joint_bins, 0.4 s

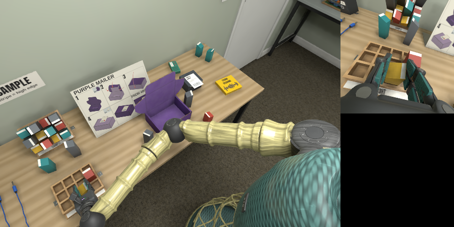R joints 61 4 96 84 7 104 100, 816 157 91, 72 -39 -58, -48 -88 0, 39. Torso joints 742. Base. Camera 391 220 1053, 20 -52 -83, -91 -41 4

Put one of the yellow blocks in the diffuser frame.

126 128 126 125 126 125 130 69 128 128 128 128
